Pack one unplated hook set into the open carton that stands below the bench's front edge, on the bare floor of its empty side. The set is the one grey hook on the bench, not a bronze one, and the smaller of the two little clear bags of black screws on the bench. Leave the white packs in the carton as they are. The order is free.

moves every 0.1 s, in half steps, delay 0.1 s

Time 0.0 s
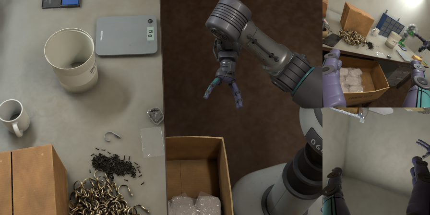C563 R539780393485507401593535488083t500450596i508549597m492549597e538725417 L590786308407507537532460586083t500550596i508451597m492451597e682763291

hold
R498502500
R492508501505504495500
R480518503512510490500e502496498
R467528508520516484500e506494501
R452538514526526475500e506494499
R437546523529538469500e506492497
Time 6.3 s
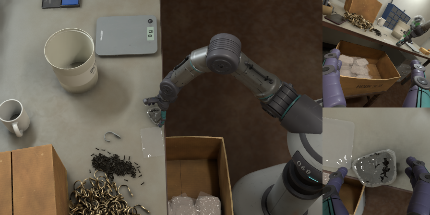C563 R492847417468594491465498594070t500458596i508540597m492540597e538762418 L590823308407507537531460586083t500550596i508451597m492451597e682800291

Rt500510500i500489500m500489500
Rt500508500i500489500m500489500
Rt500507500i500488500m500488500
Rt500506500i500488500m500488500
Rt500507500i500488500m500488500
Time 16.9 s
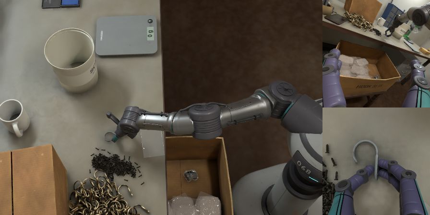C563 R461848399465593514552507585002t500493596i508507597m492506596e527790383 L591823308407507537532460586083t500550596i508451597m492451597e682800291

Rt500500499i500499500m500496501
Rt500504498i500496498m500498499
Rt500507496i500495497m500497498
R500500500m500498498
R502484500498502500500t500507497m500497499
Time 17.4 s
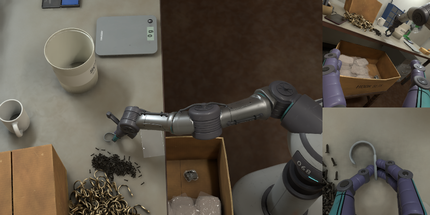C563 R461848399465593514552507585000t500494596i508505597m492505596e527790383 L590823308407507537531460586083t500550596i508451597m492451597e682800291

R508468499t500505498
R522452496
R535444492
R543450490
R543464492
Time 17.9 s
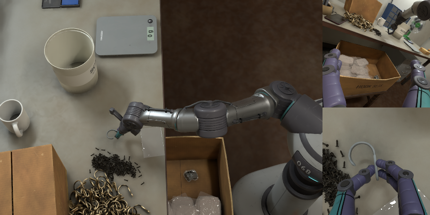C563 R466837398465593513553508585000t500494596i508505597m492506597e533778378 L590823308407507537532460586083t500550596i508451597m492451597e682800291

R526480498
hold
R502500500
hold
hold
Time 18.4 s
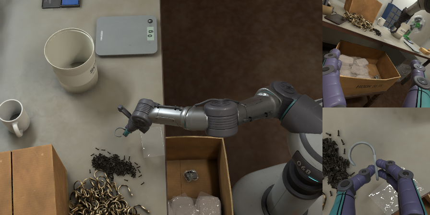C563 R471834397465593514553508585000t500494596i508505597m492506597e536774377 L590823308407507537532460586083t500550596i508451597m492451597e682800291

R520500497500494498500
R544500494499488496500
R569498490499482496500
R587500487499478496500e552446493
R599502485501476496500e557442500
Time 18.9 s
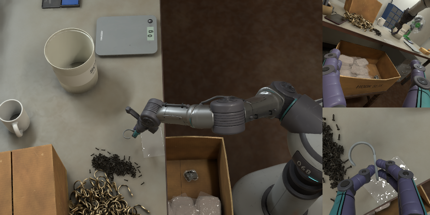C563 R482834396466593509544507590000t500494596i508505597m492506597e544765376 L590823308407507537532460586083t500550596i508451597m492451597e682800291

R603504486501474494500e555442515
R601512486499474492500t500504499i500497499m500495498
R597526487499476494500i500496499
R583550490499480494500i500497499
R568572492501484494500m500496498
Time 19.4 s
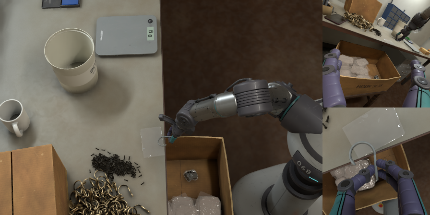C563 R509838392469595502522505597000t500494596i508505597m492505597e552752387 L591823308407507537532460586083t500550596i508451597m492451597e682799291

R544590494501488496500t500505498i500496498e407542620
R522598496500494500500e396582603
R508602499e408604567
R502602502e427612535
R500604502
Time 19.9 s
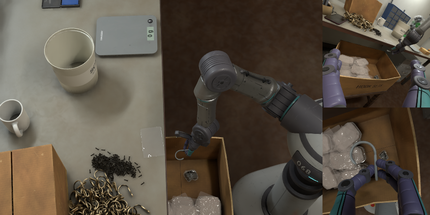C563 R517864390471596500515505599000t500494596i508505597m492505596e529773408 L590823308407507537531460586083t500550596i508451597m492451597e682800291

R498604502
R495604505
R492604510498500502500t500506497
R488602512499500504500i500495498m500495498
R482600515501500506500
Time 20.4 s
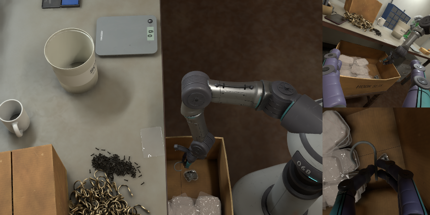C563 R515892391469595500515505599000t500494596i508505597m492505596e522802409 L590823308407507537531460586083t500550596i508451597m492451597e682800291

R481600518501500506500
R481596518501500506500
R484584515
R487572508500500502500
R491560506
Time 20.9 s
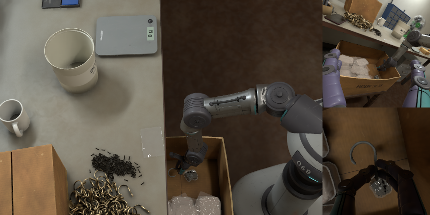C563 R510918395465594500515505599000t500494596i508505597m492505596e526824404 L590823308407507537531460586083t500550596i508451597m492451597e682800291

R492548503t500504498i500496498m500496498
R496538501
R498530500i500496499
R498516500t500505498i500497499
hold
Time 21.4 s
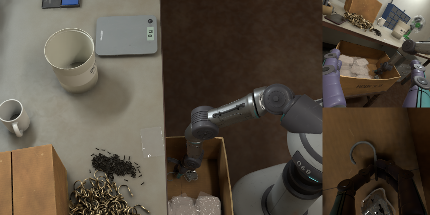C563 R509929396465594500515505599000t500494596i508505597m492505596e531834402 L590823308407507537531460586083t500550596i508451597m492451597e682800291

R500500500500500502500
hold
hold
R500498500t500504499m500498499
R500498500498498500500t500501500i500499500m500499500
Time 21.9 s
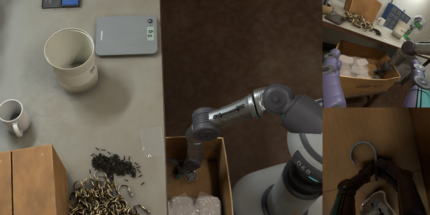C563 R509929396464593501515505599000t500494596i508505597m492505596e531834402 L590823308407507537531460586083t500550596i508451597m492451597e682800291

R500498500t500499500i500501500m500501500
hold
Rt500499500i500501500m500501500
Rt500499500i500501500m500501500
Rt500497500i500503500m500503500
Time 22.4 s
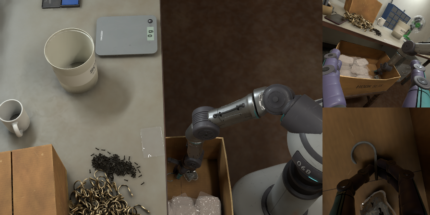C563 R509929396464593499514506599002t500493597i508507597m492506596e531834402 L590823308407507537532460586083t500550596i508451597m492451597e682800291

R500496500t500494500i500507500m500507500
R500480500t500493499i500507499m500507500
R500462500
R504440499
R510420496500500498500t500499500
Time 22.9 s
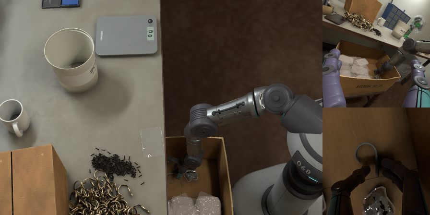C563 R509925396464593499514506599015t500486596i508513597m492513596e528830404 L590823308407507537532460586083t500550596i508451597m492451597e682800291

R518408489501500496500
R524406484501500494500e478408514
R526404483499500494500e486410513
R524400486499500494500t500498500i500502500m500502500
R518398489t500494500i500506500m500506500
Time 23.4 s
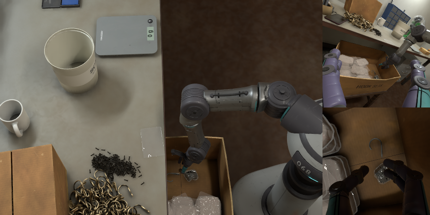C563 R514898392468595499515506599017t500485596i508514597m492514596e522802409 L590823308407507537532460586083t500550596i508451597m492451597e682799291

R514398489499500496500t500491500i500509500m500509500
R509400492t500489500i500511500m500511500
R503404495t500489500i500511500m500511500
R500420498
R498440500t500496500
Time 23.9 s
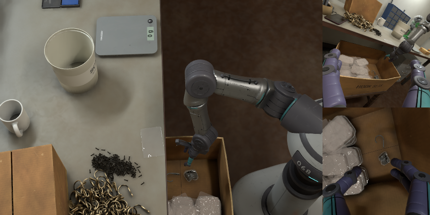C563 R517871391470595499515506599042t500473596i508526597m492526597e527777412 L590823308407507537532460586083t500550596i508451597m492451597e682799291

R498468500
R500490500
hold
hold
hold
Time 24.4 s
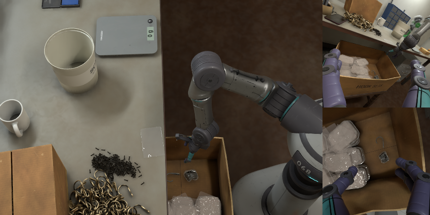C563 R517866391470595499515506599047t500470596i508529597m492529597e529773412 L590823308407507537532460586083t500550596i508451597m492451597e682799291

hold
hold
hold
hold
hold
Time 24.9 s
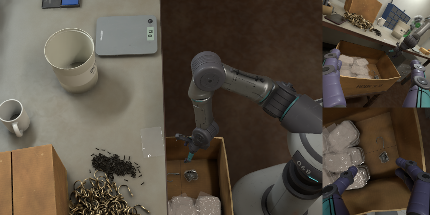C563 R517866391470595499515506599047t500470596i508529597m492529597e529773412 L590823308407507537532460586083t500550596i508451597m492451597e682799291

done
